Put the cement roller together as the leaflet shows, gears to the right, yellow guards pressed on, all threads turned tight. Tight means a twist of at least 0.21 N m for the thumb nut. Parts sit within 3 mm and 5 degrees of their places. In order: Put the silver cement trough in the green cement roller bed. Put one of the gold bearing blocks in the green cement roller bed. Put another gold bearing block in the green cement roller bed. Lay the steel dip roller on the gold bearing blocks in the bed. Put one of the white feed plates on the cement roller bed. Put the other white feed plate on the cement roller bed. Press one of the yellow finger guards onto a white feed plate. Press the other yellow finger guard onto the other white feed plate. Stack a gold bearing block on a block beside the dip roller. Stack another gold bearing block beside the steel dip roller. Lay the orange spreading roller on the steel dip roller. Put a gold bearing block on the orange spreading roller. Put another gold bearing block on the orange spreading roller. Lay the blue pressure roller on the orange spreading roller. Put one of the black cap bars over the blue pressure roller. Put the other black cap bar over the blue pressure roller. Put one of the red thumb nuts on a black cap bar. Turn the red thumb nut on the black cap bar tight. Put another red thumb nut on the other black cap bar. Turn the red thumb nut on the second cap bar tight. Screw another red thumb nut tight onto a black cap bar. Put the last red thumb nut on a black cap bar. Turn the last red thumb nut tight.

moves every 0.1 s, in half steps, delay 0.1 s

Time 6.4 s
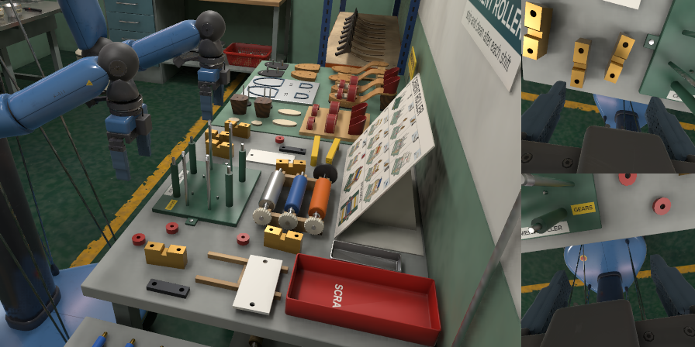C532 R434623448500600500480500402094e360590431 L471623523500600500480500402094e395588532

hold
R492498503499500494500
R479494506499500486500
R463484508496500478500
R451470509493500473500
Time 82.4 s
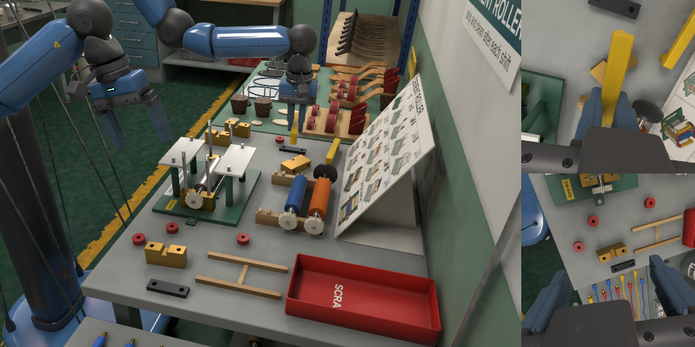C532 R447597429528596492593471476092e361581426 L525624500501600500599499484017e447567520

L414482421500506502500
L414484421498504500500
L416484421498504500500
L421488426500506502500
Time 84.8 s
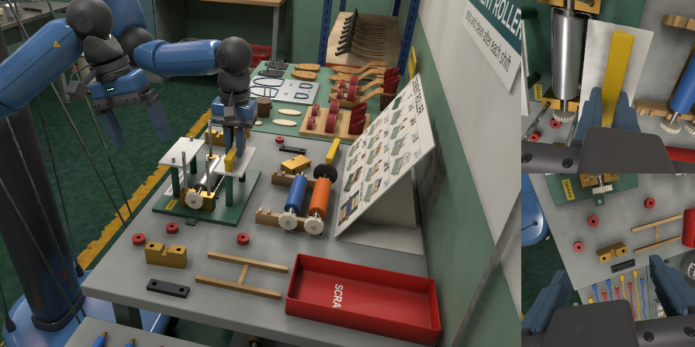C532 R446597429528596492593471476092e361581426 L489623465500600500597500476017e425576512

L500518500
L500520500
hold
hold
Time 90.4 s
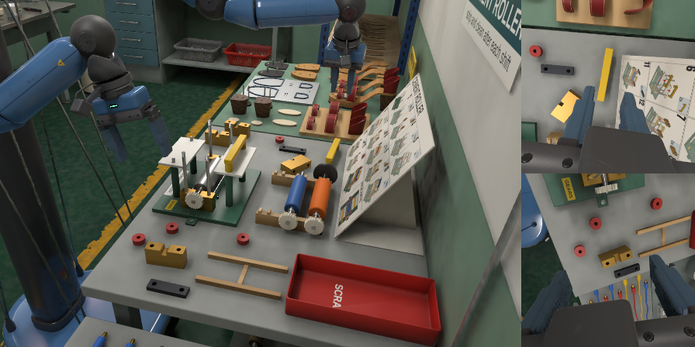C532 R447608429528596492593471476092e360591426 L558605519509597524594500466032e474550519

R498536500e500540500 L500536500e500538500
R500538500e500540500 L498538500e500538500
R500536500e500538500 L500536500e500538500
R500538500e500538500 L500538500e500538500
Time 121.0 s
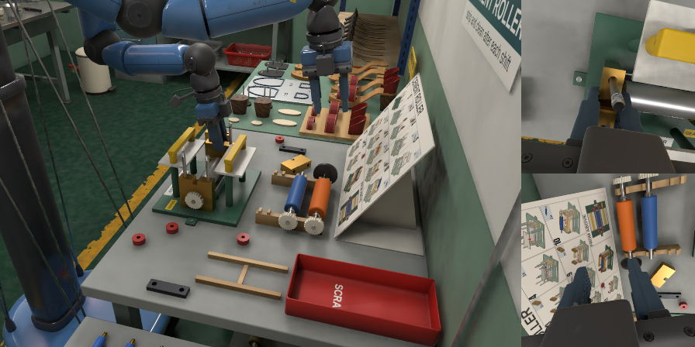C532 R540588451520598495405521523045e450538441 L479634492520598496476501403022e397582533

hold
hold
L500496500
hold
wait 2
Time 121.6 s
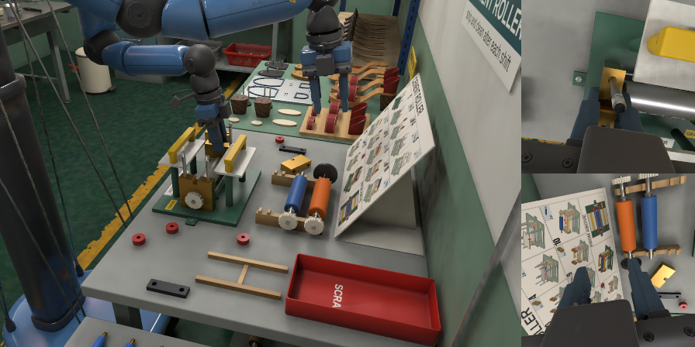C532 R540588451520598495405521523045e450538441 L479635492520598496476501403022e397582533

L500500500500500500510
L500500500500500500506
hold
hold
hold
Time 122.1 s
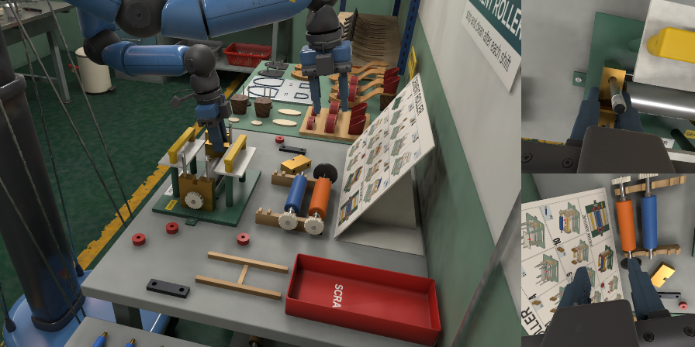C532 R540587451520598495405521523045e450538441 L479635492520598495476501403028e397582533

hold
L496490501
L492470501
L492452503500500498506
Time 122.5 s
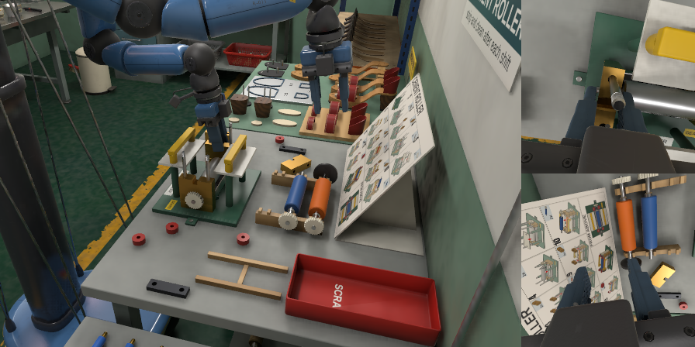C532 R540588451520598495405521523045e450538441 L478633492520598496476501403028e397582533

L501444504497500494500
L507442507497500492500
L510442515496500488500
L514440528496500484500
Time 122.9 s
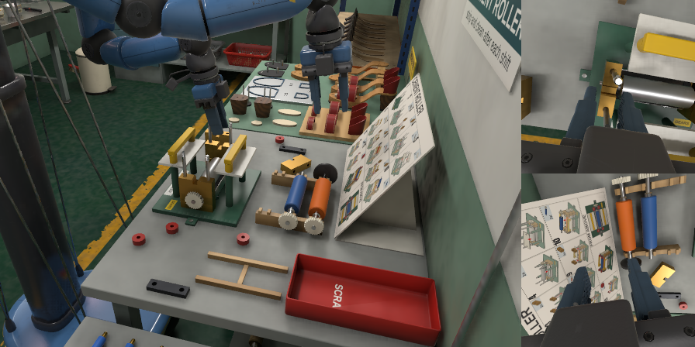C532 R540588451520598495405521523045e450538441 L479619494526596493476500403034e395582534

L521442546495500478500
L531444560492498475500
L541448573492498471500
L544454573494500471500
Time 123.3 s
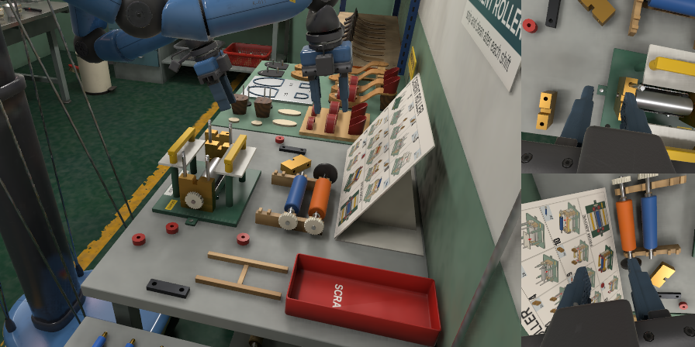C532 R540587451520598495405521523045e450538441 L484608504541590489476499403034e390581535

L536466558497500476500
L523480537498500484500
L510492517499500492500
hold
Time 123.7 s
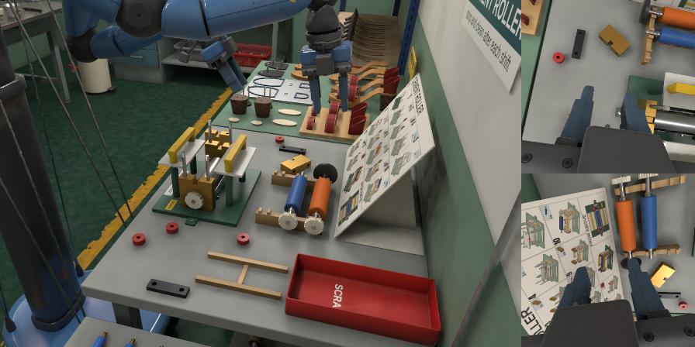C532 R540587451520598495405521523045e450538441 L491601516555583486476500403034e384581534

hold
hold
hold
R500502500 L500502500
R500508500e498510500 L500508500e500508500
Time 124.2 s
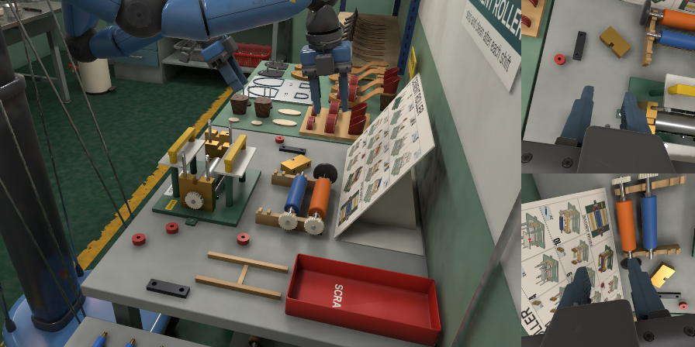C532 R540587451520598495405521523045e450538441 L491601516555582487476500403034e384581534

R500520500e498524500 L500520500e500522500
R500532500e500536500 L500532500e500534500
R500542500e500542500 L500542500e500540500
R500550500e498544500 L500550500e496542501
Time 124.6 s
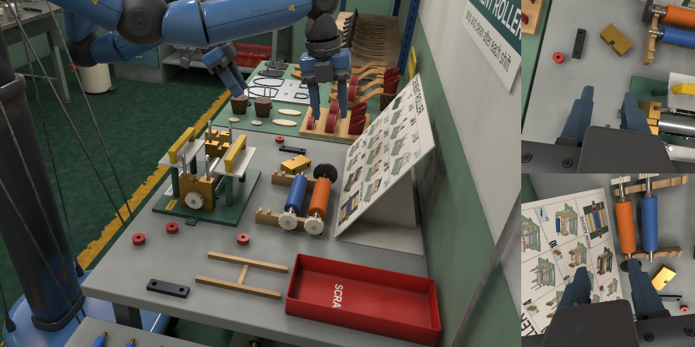C532 R540593451520598495405521523045e450545441 L491607516555582487476500403034e384587534

R500550500e498544500 L500550500e496540501
R500544500e500542500 L500544500e498540500
R500540500e500542500 L498540500e500540500
R500538500e500542500 L498538500e500542500
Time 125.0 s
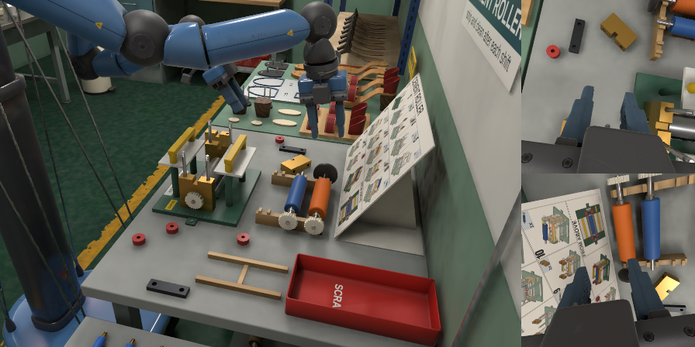C532 R540604451520598495405521523045e450554441 L491618516555582487476500403034e384597534

R500538500e500542500 L500538498e500542500
R500540500e498542500 L500540500e500540500
R500540500e498542500 L500540500e500540500
R498542500e498542500 L500542500e500540500
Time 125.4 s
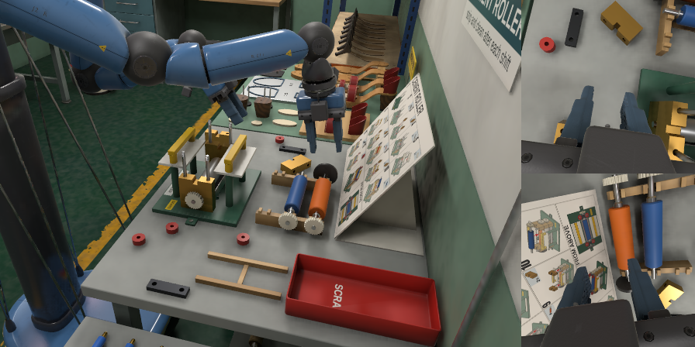C532 R540613451520598495405521523045e450563441 L491627516555582487476500403034e384606534

R498538500e500540500 L500540500e500540500
R500538500e500540500 L500538500e500540500
R500538500e500540500 L500538500e500540500
R500538500e500540500 L500536500e500540500
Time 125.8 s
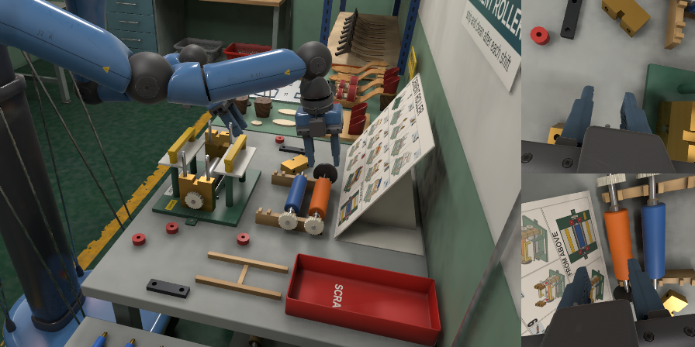C532 R540623451520598495405521523045e449572441 L491636516555582487476500403034e384615534

R500536500e500540500 L500536500e502540500
R500528500e500540500 L500528500e504540499
R500516500e500528500 L498518500e504530499
hold
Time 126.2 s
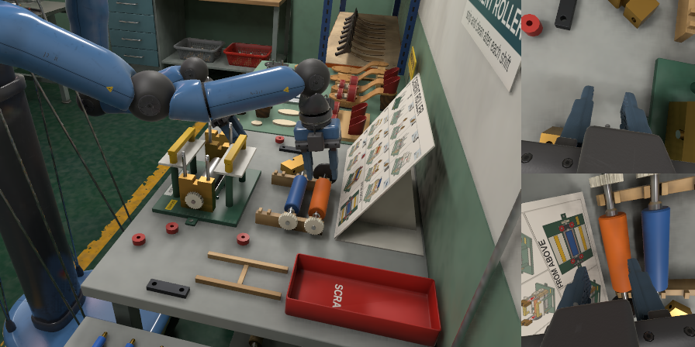C532 R540630451520598495405521523045e450580441 L491644516555582487476500403034e384623534

hold
hold
hold
hold
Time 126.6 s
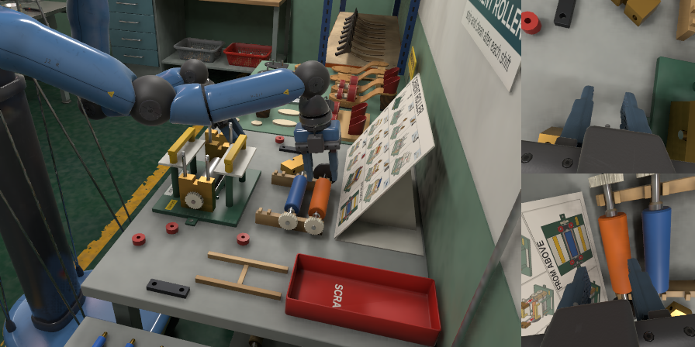C532 R540630451520598495405521523045e450580441 L491644516555582487476500403034e384623534

R500526498500502500500
R499550496
R499560496
R500560500
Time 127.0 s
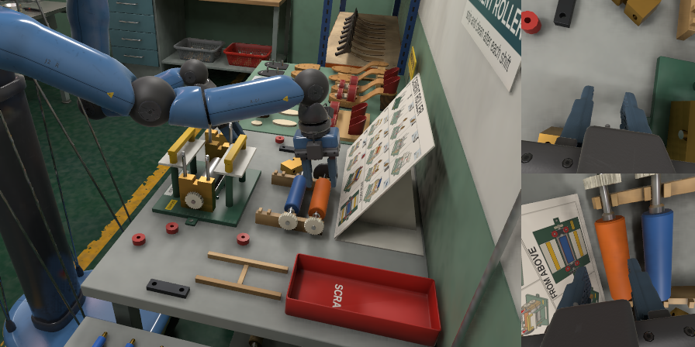C532 R540637451520598495405521524045e449581440 L491644516555582487476500403034e384623534

R498552500
R500536500
R500518500 L500500500
hold
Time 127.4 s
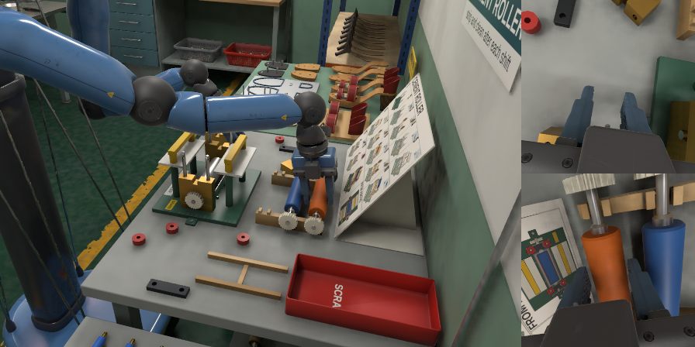C532 R540647451520598495405520524045e450580440 L491644516555582487476500403034e384623534

hold
R500500500500500500481
hold
hold
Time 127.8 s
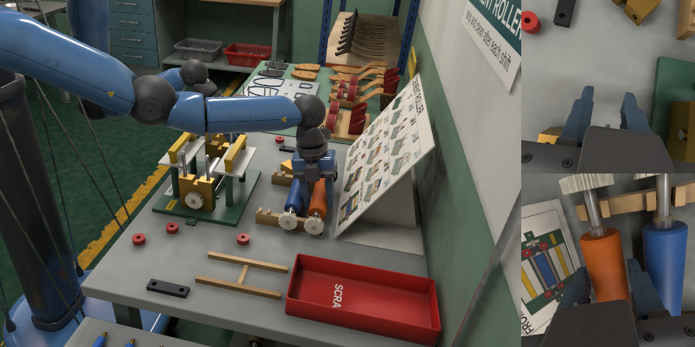C532 R540647451520598495405521524045e450580440 L491644516555582487476500403034e384623534

hold
hold
hold
hold
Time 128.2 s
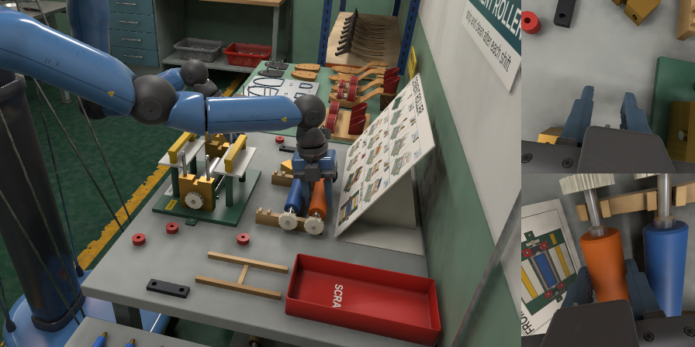C532 R540647451520598495405521524039e450580440 L491644516555582487476500403034e384623534

hold
R498496500 L500496500
R498488500e498492500 L500488500e500488500
R500474502e500476500 L500476500e498474500
R502460502e500464500 L498466500e498464500
R498448500e498466498 L496456501e502462500
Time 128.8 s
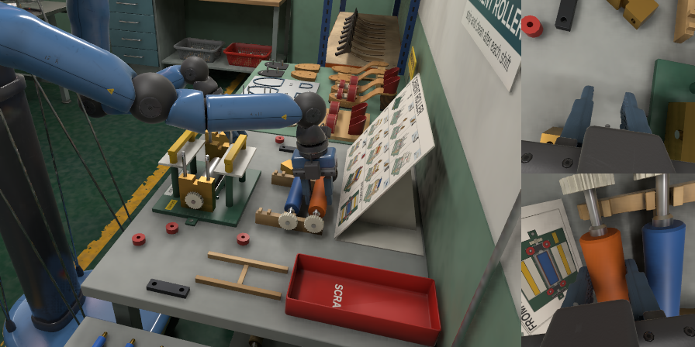C532 R540644451520598494405520524039e450576441 L491640516555582487476500403034e385619534

R498442500e496466499 L498450500e504460499
R500448500e498464498 L500452500e504460499
R500456500e500462500 L498458500e500460500
R500462500e500462500 L498464500e498460500
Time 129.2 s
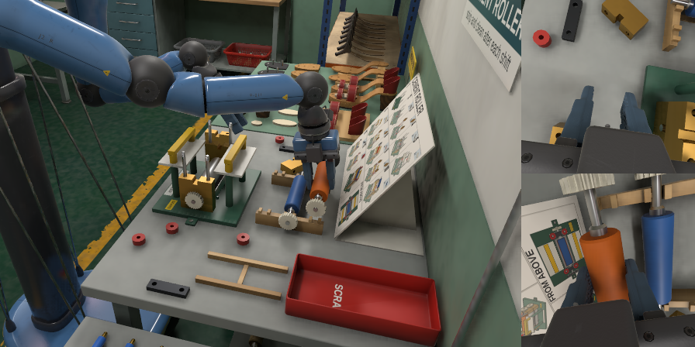C532 R540634451520598495405521524039e449570441 L491631516555582487476500403034e385612534

R500460500e500462500 L498462500e498460500
R498456500e498464500 L498460500e500460500
R498454502e498464500 L500458500e500460500
R498460502e500462500 L500462500e500460500
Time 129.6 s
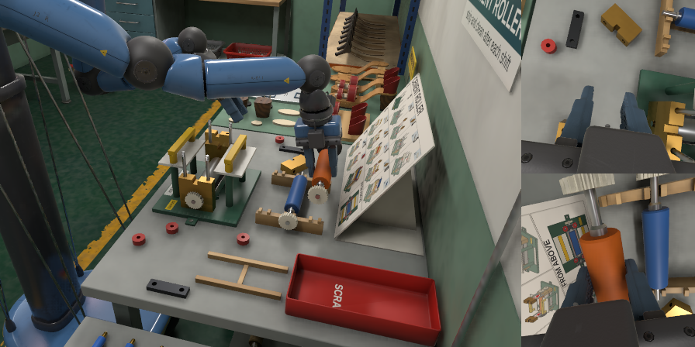C532 R540624451520598494405521524039e449559441 L491621516555583487476500403034e385601534

R500460500e500462500 L498464500e498460500
R500460500e500462498 L498462500e498460500
R500458500e500462498 L498460500e500460500
R498458500e498464500 L498460500e500460500
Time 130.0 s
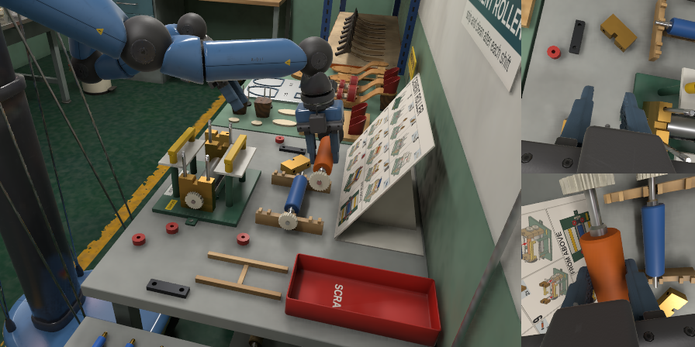C532 R540616451520598495405521524039e449550441 L491612516555583487476500403034e385592534

R500456500e498462498 L498460500e500460500
R500458500e500462500 L498460500e500460500
R498462500e500462500 L500466500e498460500
R498472500e500464500 L500476500e494462501
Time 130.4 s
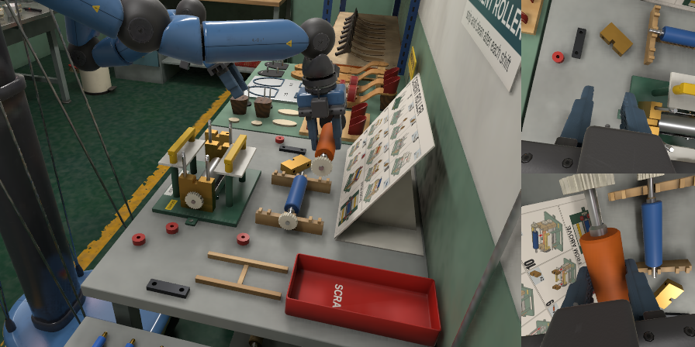C532 R540608451520598495405521524039e450543441 L491604516555583487476500403034e385586534

R500486502e500478500 L498488500e496478501
R500494502502500498500
hold
hold
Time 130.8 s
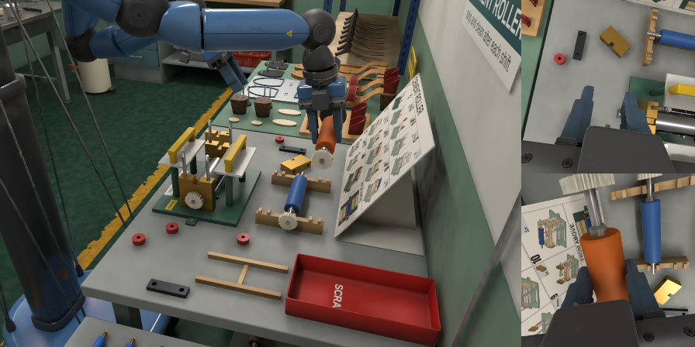C532 R540605451520598495405521524039e449539440 L491602516555583487476500403034e384581534

hold
R484496502500500502500
R469498508
R450500515503500504500
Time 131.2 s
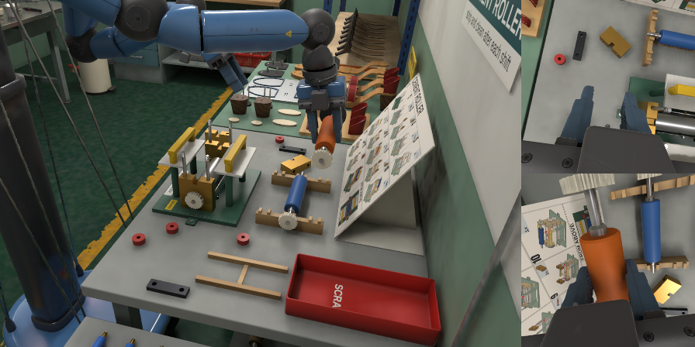C532 R538605451519598495405520524039e446543441 L491602516555583487476500403034e384581534

R430500518503500506500
R412502520501500506500
R399504526501500508500
R391504529503500510500
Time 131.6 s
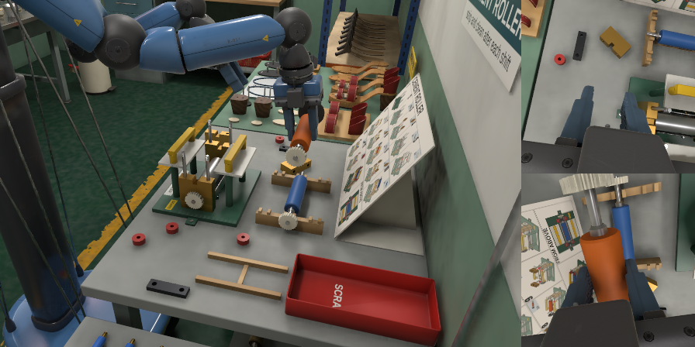C532 R524606454516599496404517524039e436555441 L491601516555583487476500403034e384581534

R387504530503500510500
R385506530503500510500
R385510530503500510500
R393514527503500510500
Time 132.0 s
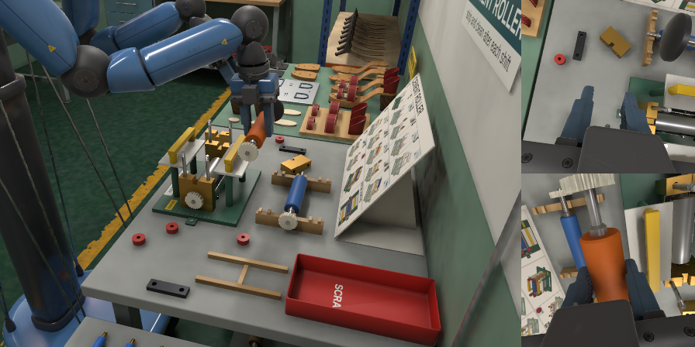C532 R496607461509600498403509524039e414571440 L491601516555583487476500403034e384581534

R403520526501500510500
R426526520501500508500
R448532515503500506500
R463544511503500506500
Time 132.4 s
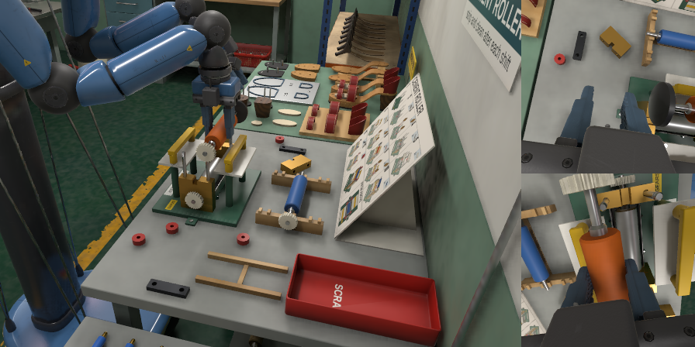C532 R477613466503600499403504524039e402576439 L491601516555582487476500403034e384581534

R475552508
R482550504500500502500
R488538504502500502500
R494520503502500502500
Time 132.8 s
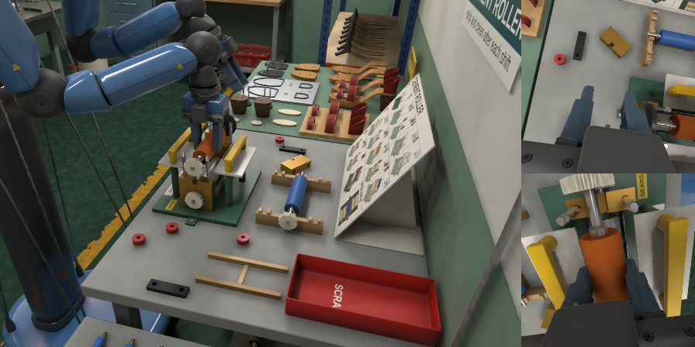C532 R472624467501600499403501524039e398578438 L491601516555583487476500403034e384581534

hold
hold
R500496500
hold
R500502500
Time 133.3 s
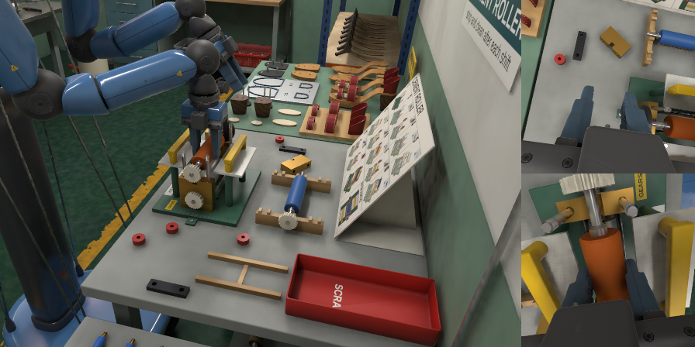C532 R472626468500600500403500524039e398578438 L491601516555582487476500403034e384581534

R498506500
R498506500
R500506500
R500508500
